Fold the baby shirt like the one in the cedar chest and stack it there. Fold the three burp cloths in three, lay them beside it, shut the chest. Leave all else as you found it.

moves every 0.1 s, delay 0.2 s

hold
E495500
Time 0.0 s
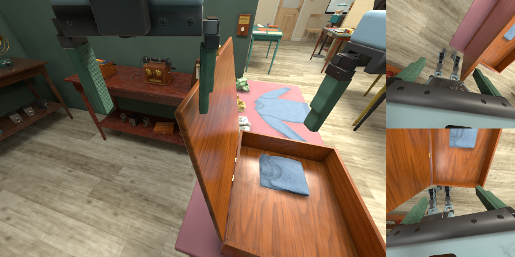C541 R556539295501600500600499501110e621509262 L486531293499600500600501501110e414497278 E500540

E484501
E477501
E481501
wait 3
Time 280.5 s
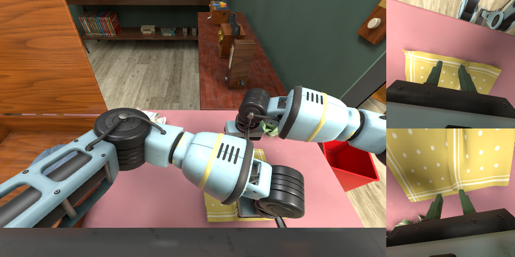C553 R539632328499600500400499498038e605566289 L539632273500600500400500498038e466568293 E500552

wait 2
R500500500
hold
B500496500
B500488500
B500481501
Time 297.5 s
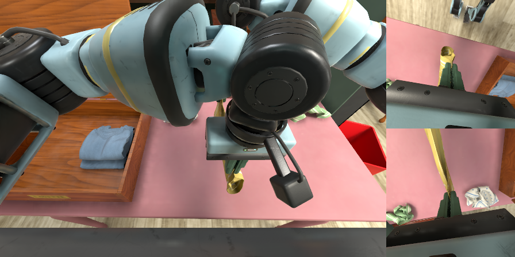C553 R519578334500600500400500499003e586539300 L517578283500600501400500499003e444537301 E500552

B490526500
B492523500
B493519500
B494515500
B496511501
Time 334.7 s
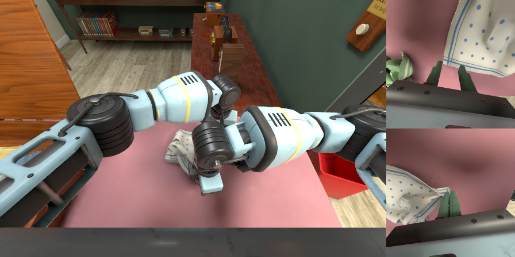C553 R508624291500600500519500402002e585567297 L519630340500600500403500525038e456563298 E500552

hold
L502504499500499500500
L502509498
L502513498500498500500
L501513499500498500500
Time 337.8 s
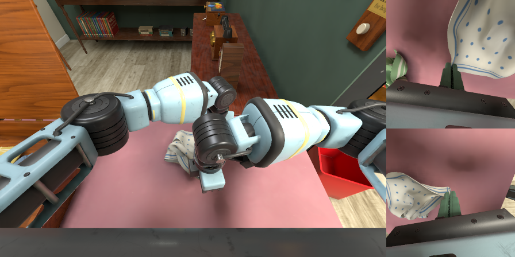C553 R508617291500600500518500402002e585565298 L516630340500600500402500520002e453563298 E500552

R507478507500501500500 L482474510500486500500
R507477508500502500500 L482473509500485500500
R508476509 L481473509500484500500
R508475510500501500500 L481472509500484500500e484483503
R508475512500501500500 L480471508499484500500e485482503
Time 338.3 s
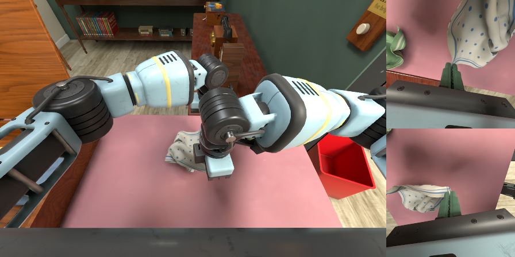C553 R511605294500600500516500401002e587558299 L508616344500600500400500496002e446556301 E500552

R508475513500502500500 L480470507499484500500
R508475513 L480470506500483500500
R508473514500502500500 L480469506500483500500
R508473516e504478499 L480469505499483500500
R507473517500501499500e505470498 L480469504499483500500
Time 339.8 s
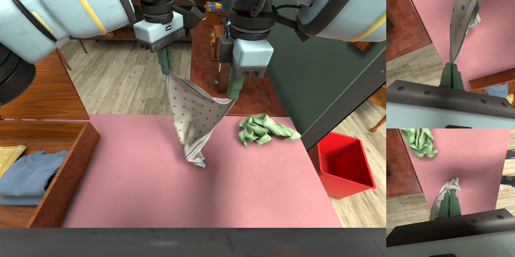C553 R522560323500600500506500400002e591523295 L477564349500600500449500414002e423530299 E500552

R500475522e486483499 L489472496500484500500e494478493
R499476522501501500500e485483498 L489472497500485500500e496477493
R499478521500501500500e483481497 L490474497500486500500e496477492
R498479520500502500500e481484498 L491475496500486500500e497480493
R498479520 L493476496500486500500e499481492
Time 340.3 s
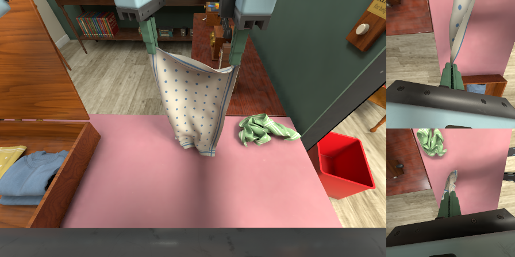C553 R522549334500600500504500400002e586514294 L472551348500600500473500404002e420519296 E500552

R497480519e478488499 L494477496499487500500e501481492
R497482518500501499500e477486497 L495478497499488500500e503483492
R497483516e477489498 L496480497500489500500e503488495
R498490510501501500500 L497488498500493500500
R499497504 L499496499
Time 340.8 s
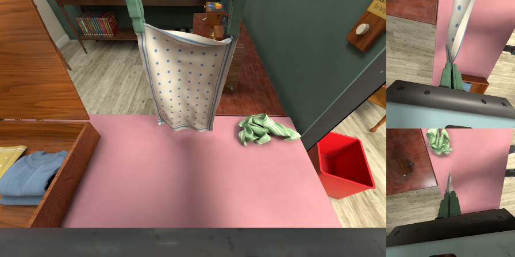C553 R520538344500600500502500400002e574507293 L468538346500600500497500400002e420509292 E500552

hold
hold
hold
hold
hold
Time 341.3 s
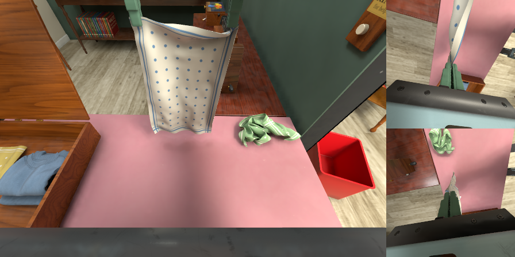C553 R520536346500600501501501400002e571506293 L468536345500600500501500400002e420507291 E500552

hold
R500500500499500500500
hold
R501501507 L499501508
R502503523 L497503524
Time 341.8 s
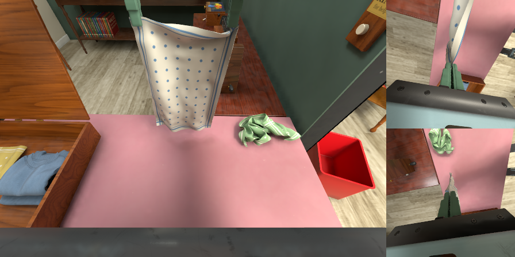C553 R520536346500600500501500400002e571506293 L468536345500600500501500400002e420507291 E500552

R503506533 L497506532
R503509530 L497510529
R503514518 L497514518501500501500
R501520504 L499520504
R501525493 L500525493
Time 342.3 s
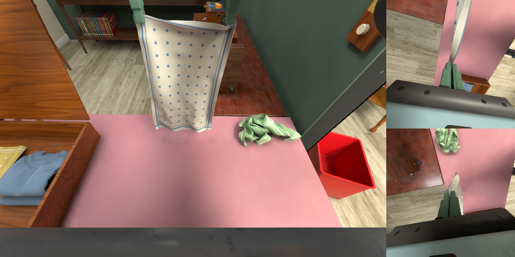C553 R521539357500600499501499400002e559509295 L466539357500600499501499400002e430510294 E500552

R501529487 L500529487e470509499
R500529483 L500530484
R500529480 L500528481
R500526477 L500526477
R500526474 L500525474
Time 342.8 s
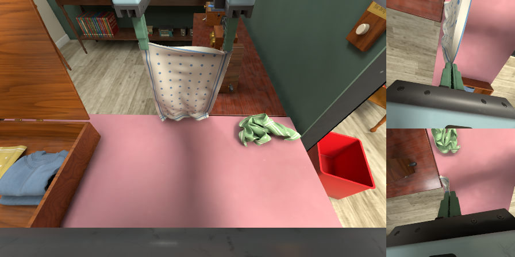C553 R521555351500600500501500400002e574515297 L466555351499600500501500400002e417517294 E500552

R500525472e524504496 L499525472e475509494
R501525470 L499525471e476507493
R501524469 L500525469e480506494
R500525468 L500525468
R500524467 L500524468
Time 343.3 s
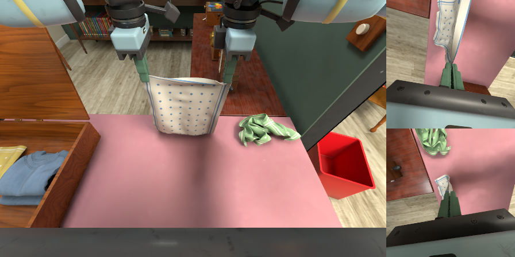C553 R522567338500600500501500400002e585517296 L466568337500600501501501400002e406520292 E500552

R500525467 L499525468
R501525469 L500525469
R501525470499501500500 L500525470
R500525470 L500526471e490508497
R500526471 L499526471e491506497
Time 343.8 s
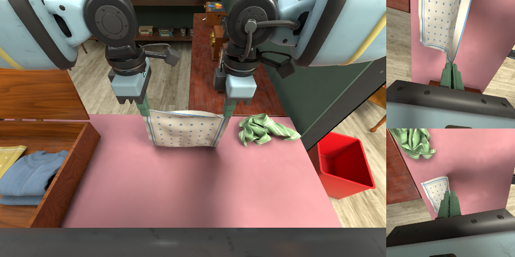C553 R522582319500600500501500400002e594523294 L467583318499600501501501400002e396527289 E500552

R501526471e506505499 L499525471
R501525471e504506500 L500524471
R500523472 L500524472
R501525471 L500525472
R501522472 L500522473
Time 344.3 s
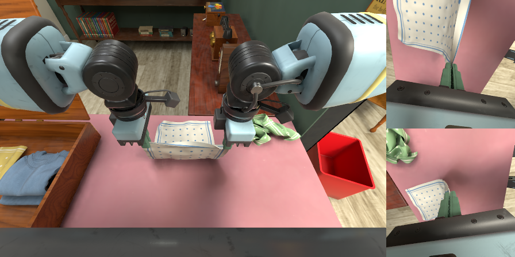C553 R522595305500600500501500400002e597526294 L467595304500600501501501400002e393529288 E500552

R500521472 L499521472
R500520473 L499520472
R500519473 L499519473
R501517473e494506503 L500518473
R501516473 L500516474
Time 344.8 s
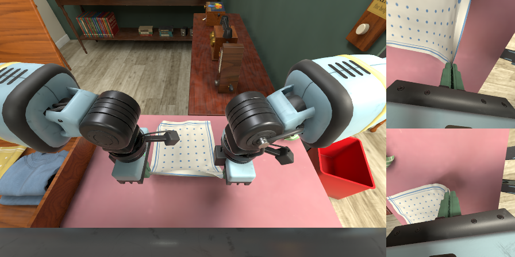C553 R522607290500600500501500400002e597532295 L467607289500600501501501400002e392536288 E500552

R500515474 L500515474
R501515475 L500515474499499500500
R501510481 L499510480
R501505490 L499505490
R500502497
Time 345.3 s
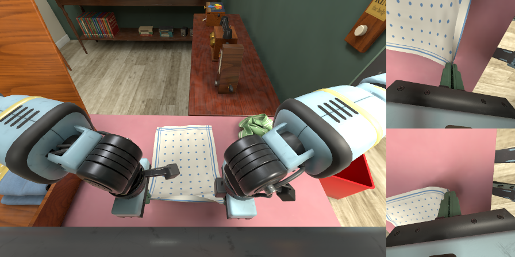C553 R522616276500600500501500400002e593538297 L467616276500600500501500400002e394543290 E500552

hold
hold
hold
hold
R500499511497500500500 L498499509497500500500
R498498521494500500500 L497499519494500500500
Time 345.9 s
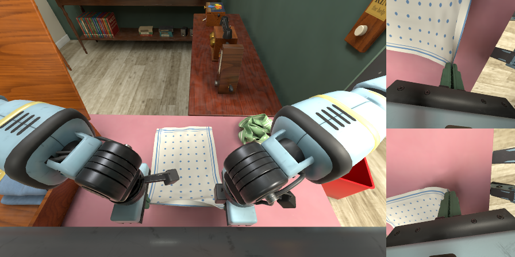C553 R522617275500600500501500400002e592539298 L467617274500600500501500400002e394544290 E500552

R498499526493500499500 L497499524493500500500
R497500528493500499500e503499500 L496499525493500500500
R497500529492500500500 L496499526492500500500e497497499
R497500530492500500500 L495501527492500500500
R498503531492500500500 L496504528492500500500
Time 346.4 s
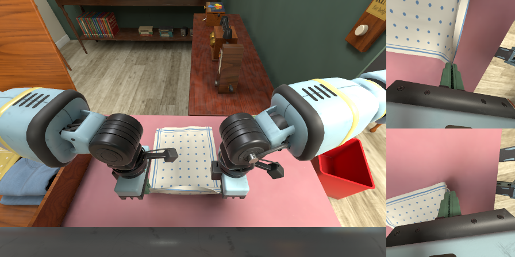C553 R521615288500599488501488401002e594539297 L465615285500599487501487401002e391542288 E500552

R498507532492500500500 L496508528492500500500
R497512531492500500500 L496513527492500500500
R498514530492500500500e484512506 L496515526492500500500
R499516528492499499500 L497516524492500501500
R499517526493499500500 L498516522493500501500
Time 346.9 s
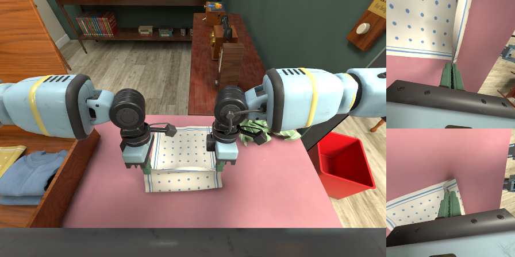C553 R519620304500596472500472404002e590544299 L463620300501596472501472404002e393547290 E500552

R500519523493500500500 L499519519494500500500
R500520521494500500500 L500520517494500500500
R500521518494500499500 L500521514494500501500e517511507
R501520515495500499500 L500519512495500501500
R501513508497500500500 L500512507
